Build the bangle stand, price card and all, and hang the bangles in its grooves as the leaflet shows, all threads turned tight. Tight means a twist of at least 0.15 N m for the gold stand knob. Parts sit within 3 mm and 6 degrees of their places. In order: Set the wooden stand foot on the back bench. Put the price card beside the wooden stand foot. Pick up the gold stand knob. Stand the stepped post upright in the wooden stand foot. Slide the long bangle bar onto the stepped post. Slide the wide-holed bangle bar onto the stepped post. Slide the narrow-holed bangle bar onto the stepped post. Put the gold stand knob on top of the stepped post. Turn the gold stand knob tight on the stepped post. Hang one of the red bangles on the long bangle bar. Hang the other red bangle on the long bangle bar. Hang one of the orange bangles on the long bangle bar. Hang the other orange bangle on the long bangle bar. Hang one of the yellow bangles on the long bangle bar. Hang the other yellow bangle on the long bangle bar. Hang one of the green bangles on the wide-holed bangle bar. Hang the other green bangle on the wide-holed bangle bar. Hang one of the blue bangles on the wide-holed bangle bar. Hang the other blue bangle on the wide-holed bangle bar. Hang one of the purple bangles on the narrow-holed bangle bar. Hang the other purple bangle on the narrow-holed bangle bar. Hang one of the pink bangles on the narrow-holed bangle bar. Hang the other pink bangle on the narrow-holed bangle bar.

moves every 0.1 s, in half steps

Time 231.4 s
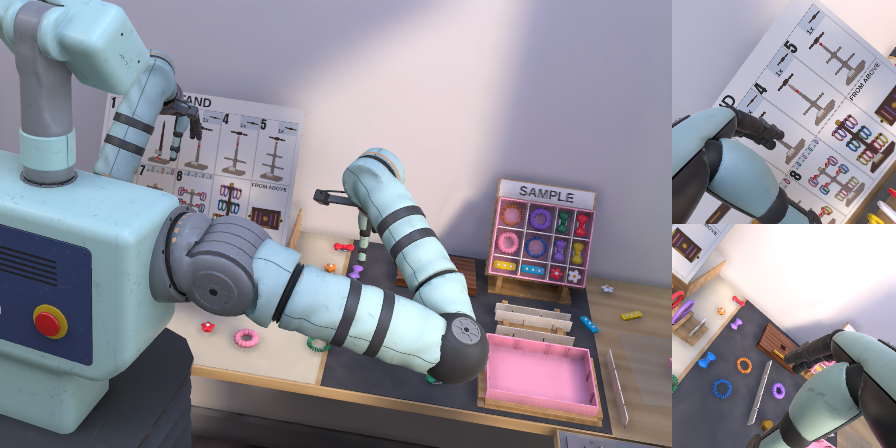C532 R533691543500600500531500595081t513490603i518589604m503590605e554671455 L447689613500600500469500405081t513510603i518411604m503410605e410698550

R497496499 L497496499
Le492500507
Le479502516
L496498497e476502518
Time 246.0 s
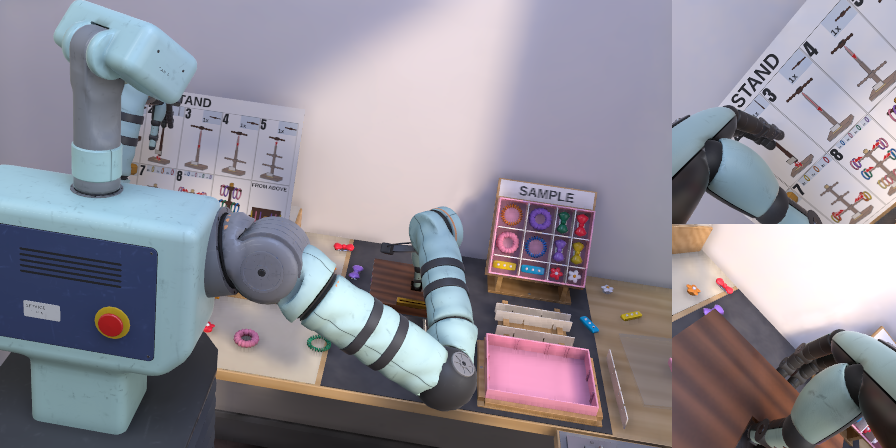C532 R559726570501600509515491598038t512511605i519562605m504563605e555701470 L431689621500600500486500401081t513510603i518411604m503410605e407705560

R496492498497500500500 B456523502
R501498504t505539486 B464520502
B475514501
B488506500
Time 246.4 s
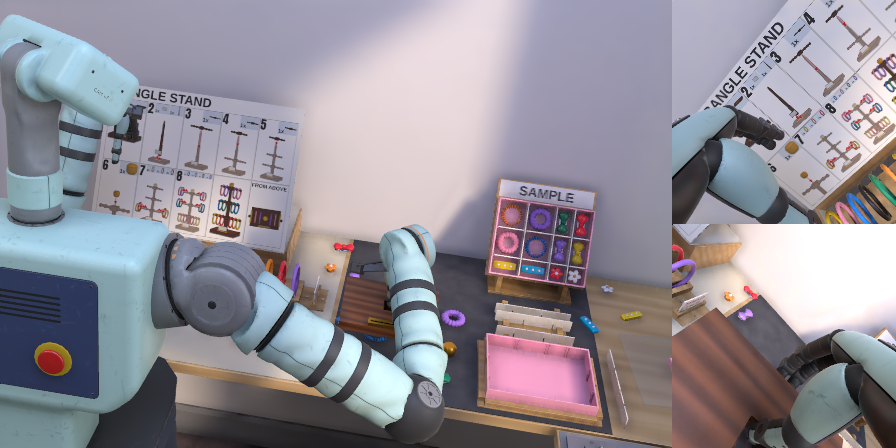C532 R547725555502600509515491598038t513511605i519562605m504562605e544701458 L418689605500600500486500401081t513510603i518411604m503410605e395705546

hold
hold
R499492499497500500500
hold
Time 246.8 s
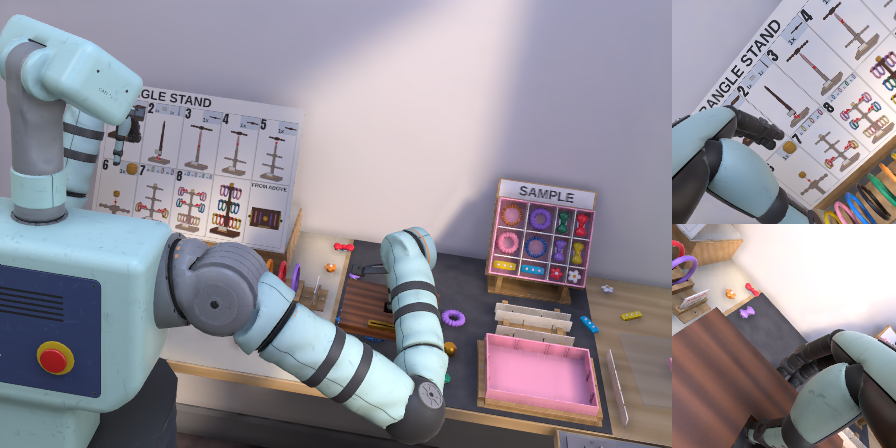C532 R548727556501600508515492599038t514511605i519562605m504562605e544701457 L420690606500600500486500401081t513510603i518411604m503410605e395705545

hold
hold
hold
hold
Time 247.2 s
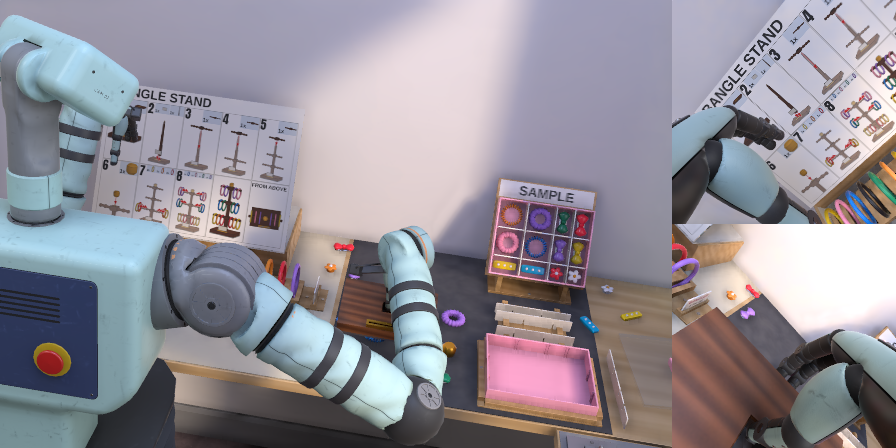C532 R547726555501600508515491599038t514511605i519562605m504562605e544701457 L419689605500600500486500401081t513510603i518411604m503410605e395705545

R499496499e507490499 L497502500
R497510497497500500500e523468495 L496518498e474522519
R494528497e533460494 L494536497e465542530
R496538498e528470498 L494546500497500500500e497552517
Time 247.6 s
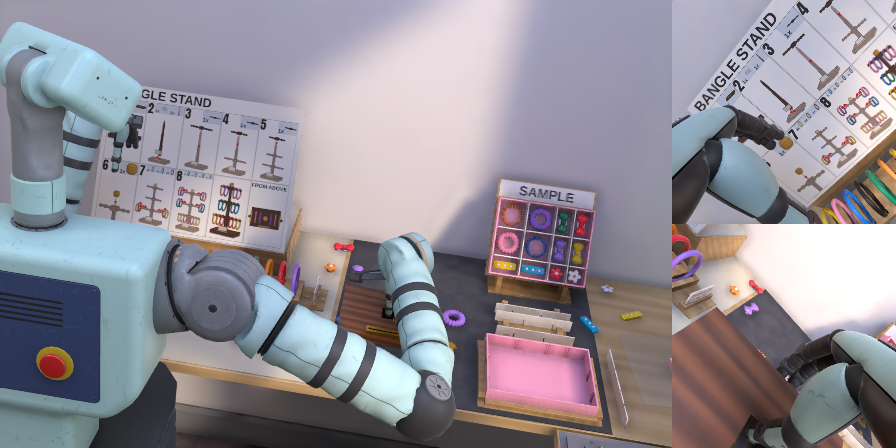C532 R547731555501600508515492599038t514511605i519562605m504562605e548696455 L419694605500600500486500401081t513510603i518411604m503410605e390710548

R500538500e523476501 L499544501e534550498
R499530499e518480502 L500534497e550546489
R496514496e514480503 L497516491503500500500e550534492
R496494496500500500500e508476503 L495496491e530512497
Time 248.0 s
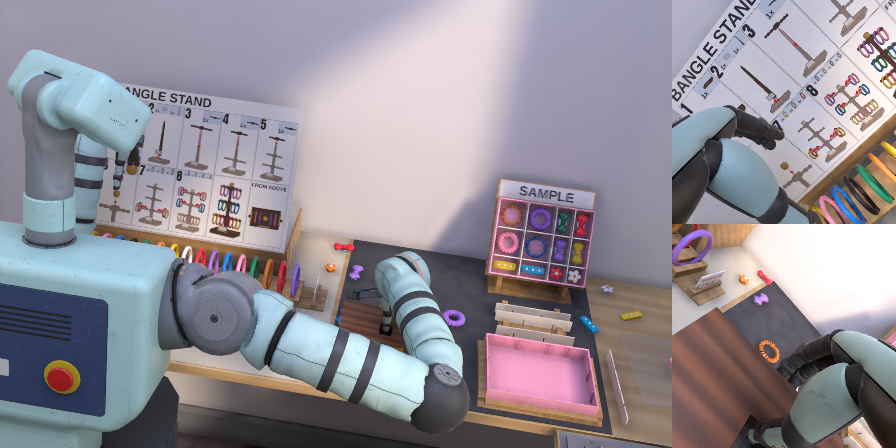C532 R548740555501600508515492599038t514511605i519562605m504562605e551693455 L419703606500600499486499401081t513510603i518411604m503410605e400720547

R496486496e506480503 Le507498502
R496488496e504484504
Re503496506
Re503496506
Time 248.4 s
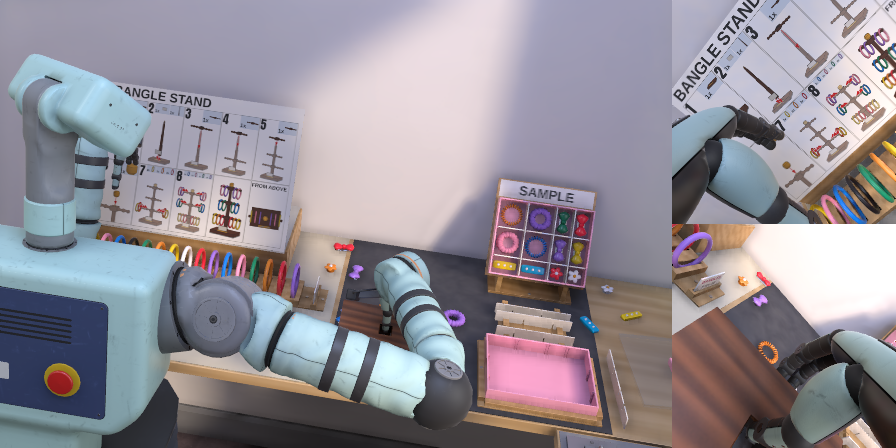C532 R547739555502600509515491599038t514511605i519562605m504562605e552691455 L419702605500600500486500401081t513510603i518411604m503410605e401720546

hold
hold
E497499
E481494
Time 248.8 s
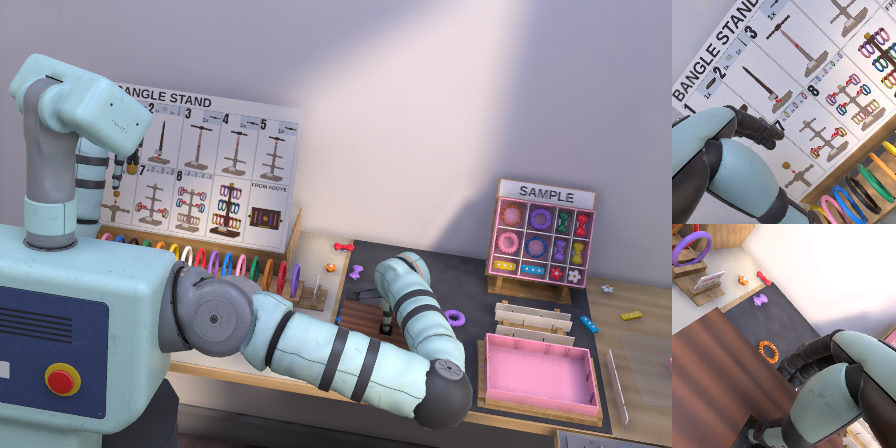C532 R548739555501600508515491599038t514511605i519562605m504562605e552691455 L419702605500600500486500401081t513510603i518411604m503410605e401720546

E457485
E441479
E446481
hold
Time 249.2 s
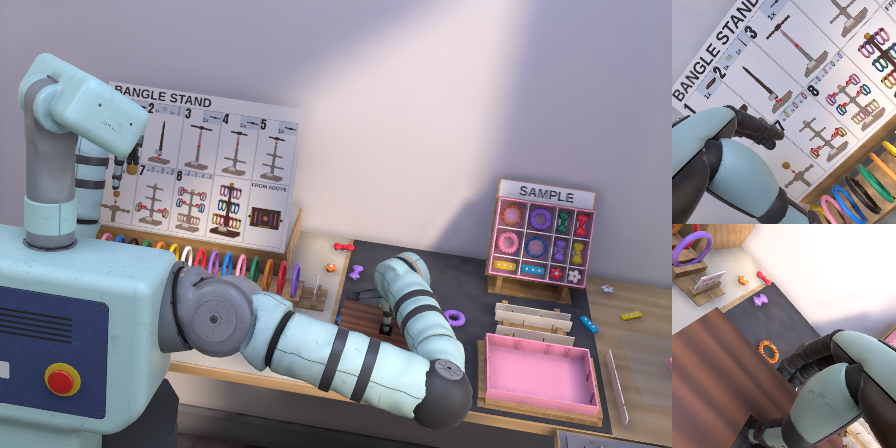C532 R548739555501600508515491599038t514511605i519562605m504562605e552691455 L419702605500600500486500401081t513510603i518411604m503410605e401720546

hold
hold
hold
hold
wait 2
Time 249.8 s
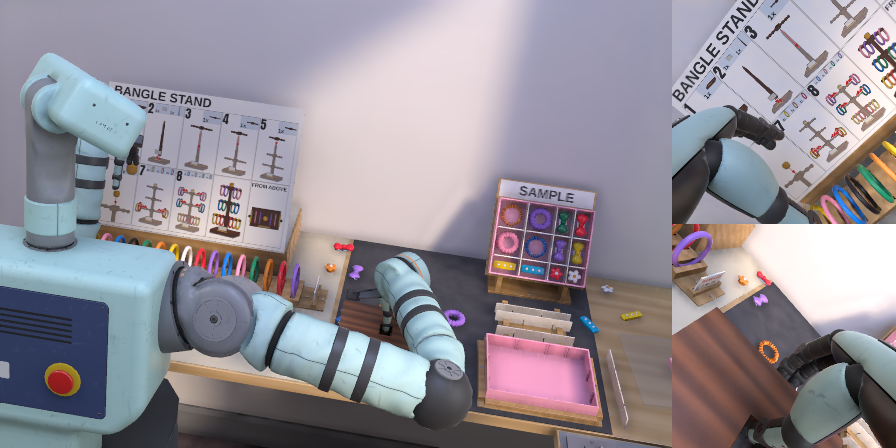C532 R547739555501600508515491599038t514511605i519562605m504562605e552691455 L419702605500600500486500401081t513510603i518411604m503410605e401720546

R497514498 L501518491502500504500t500495501i500505501m500505500
R496536500 L505540484504500509500t500490501i500510501m500511500e457538497
R496544500 L506548483504502512500t500489501i500512501m500512500e448540501
R497540501 L506548483504502512500t500488500i500511500m500512500e447534502
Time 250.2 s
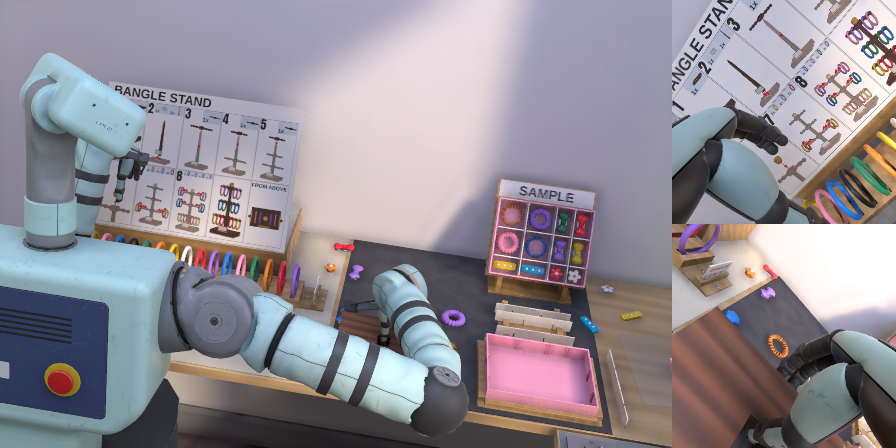C532 R547747556501600508515492599038t514511605i519562605m504562605e551696456 L420710603494600502486501401068t513501605i518421606m504420605e394726546

R498520499 L504548482503500511500t500489500i500511500m500512500e446528504
Ri497475492m501486495 L504548482503500511500t500489500i500511500m500512500e446522504
L505548480503502511500t500488500i500511500m500512500e452518501
L505548480504502509500t500489500i500510500m500510500e461516499
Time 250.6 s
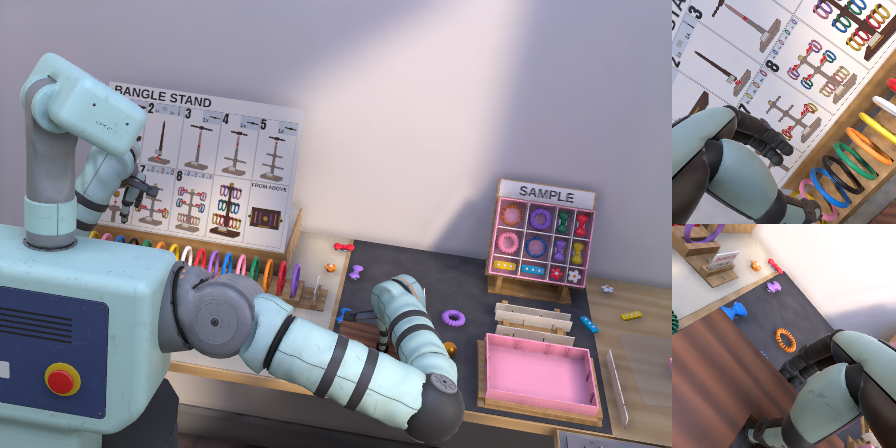C532 R547751556501600508515491599038t514511605i515562605m504562605e550698456 L422721600484599505485503401041t513488605i518435606m504435605e383732545

R497492498i501476493 L506548483504500509500t500492500i500506500m500505500e468516499
L506548483503500511500t500497500i500504500m500503500e473512498
L506546483503502511500t500498499i500504499
Rt500539486i501476492m500488496 L506546483503502511500t501489497i500509498m500505499
